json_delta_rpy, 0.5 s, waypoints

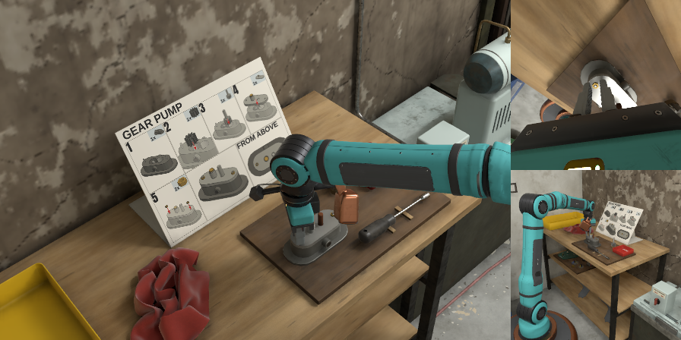R 721 64 79, 0 0 -100, 65 -76 0, 16. Camera 241 895 1190, 42 -60 -69, -85 -52 -7

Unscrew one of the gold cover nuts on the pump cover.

{"arm": {"position": {"x": 0.1, "y": 0.8, "z": 0.8}, "rotation": {"roll": -0.1, "pitch": 0.1, "yaw": 1.2}, "grip": 0.00}}
